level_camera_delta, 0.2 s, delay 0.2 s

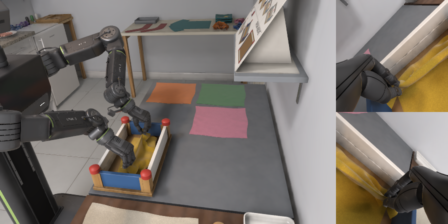R -189 636 715, 4 100 -1, 97 -4 -23, 0, tips 13 33 105, 18 44 106, 4 42 105, -11 38 102, -23 40 92. L -145 637 893, 4 100 -1, -97 4 23, 0, tips 14 -31 104, 19 -42 106, 2 -37 105, -11 -38 103, -24 -40 92. Base. Camera 713, -4 52 85, 100 7 0

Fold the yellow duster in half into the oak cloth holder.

R527462494501498505500t504531483i499481491m500494497r500500500l501500500 L526468495501498504500t503471486i496519491m502507496r500499500l500500500 B500500500
